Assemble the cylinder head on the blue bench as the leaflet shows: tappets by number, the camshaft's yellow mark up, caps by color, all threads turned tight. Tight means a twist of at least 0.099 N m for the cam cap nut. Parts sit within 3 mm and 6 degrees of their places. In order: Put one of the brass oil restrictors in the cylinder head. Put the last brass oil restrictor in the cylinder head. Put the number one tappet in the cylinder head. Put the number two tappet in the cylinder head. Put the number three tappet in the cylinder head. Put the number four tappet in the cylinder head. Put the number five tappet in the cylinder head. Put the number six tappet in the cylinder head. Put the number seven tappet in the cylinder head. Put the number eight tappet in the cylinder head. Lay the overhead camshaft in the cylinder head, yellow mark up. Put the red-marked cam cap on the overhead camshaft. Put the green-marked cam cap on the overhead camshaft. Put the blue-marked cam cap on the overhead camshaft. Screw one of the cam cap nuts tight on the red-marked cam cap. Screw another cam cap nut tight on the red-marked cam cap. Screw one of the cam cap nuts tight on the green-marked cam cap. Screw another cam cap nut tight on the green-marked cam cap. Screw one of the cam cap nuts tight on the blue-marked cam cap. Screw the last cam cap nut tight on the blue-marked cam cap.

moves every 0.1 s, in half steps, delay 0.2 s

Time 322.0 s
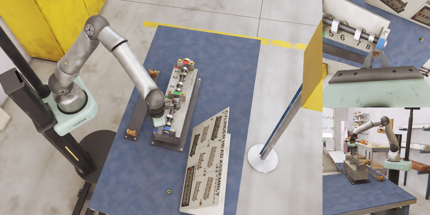C560 R478795397500600500522500402021e422701459

R500500500500394500500
R502500501500392500500
R500500500499392502500
R500498500500392500500
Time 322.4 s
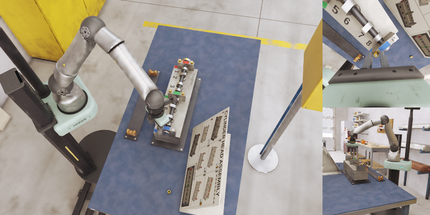C560 R477795397500600500577500436021e418696452

R500498500500392500500
R500500500500392500500
R500500500500392500500
R500500500499392502500
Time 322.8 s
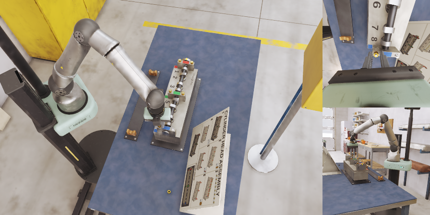C560 R477795397500600499600500504021e415694447

R500500500499392502500
R500500500500392500500
R500500500502392501500
R500500500500392500500
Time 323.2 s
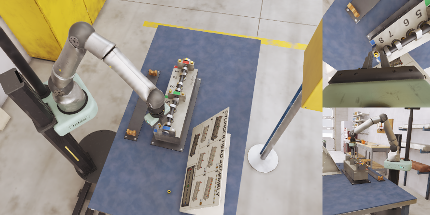C560 R477795397500600499564501577021e412692441

R500500500500392500500
R498500499499390502500
R500500500500390500500
R502500501500392500500
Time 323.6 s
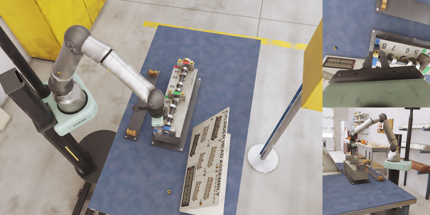C560 R477795397500600500486500599021e409691435

R500500500500394500500
R500500500500400500479
R500500500500438500500
R500498500500478500500
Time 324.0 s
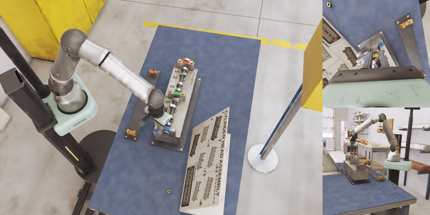C560 R478795397500600500412500548021e407690429

hold
R500500500500508500500
R500500500500546500500
R500500500500586500500
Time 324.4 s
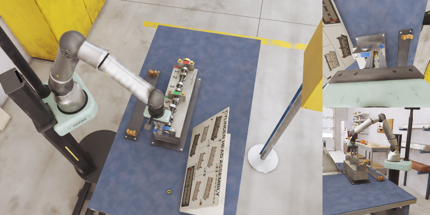C560 R477795397500600500405500531012e406690429

R500500500500604500500
R500500500500606500500
R500500500500606500500
R500500500500606500500
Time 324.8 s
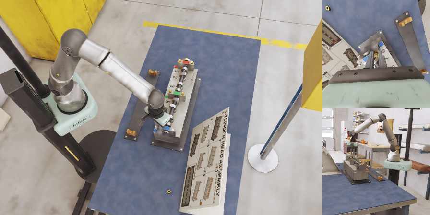C560 R477795397500600500435500576012e408690432

R500500500500604500500
R500500500500604500500e514506531
R500500500500606500500
R500500500500606500500
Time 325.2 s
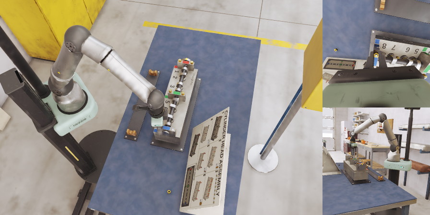C560 R477795397500600500520500598012e411691439

R500500500500604500500
R500500500500604500500
R500500500500606500500
R500500500500606500500
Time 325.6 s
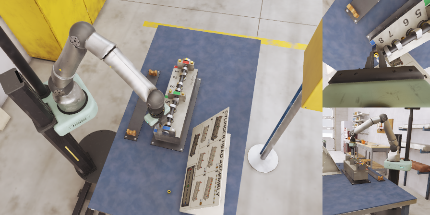C560 R477795397500600500585500553012e414693444

R500500500500606500500
R500500500500606500500
R500500500500604500500
R500500500500604500500
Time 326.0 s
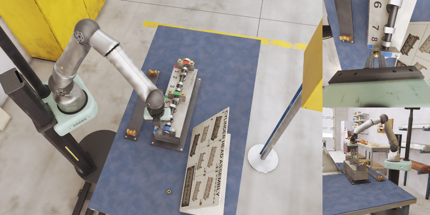C560 R477795397500600500597500474012e417696450

R500500500500606500500
R500500500500604500500
R500500500500588500500
R500500500499572502500
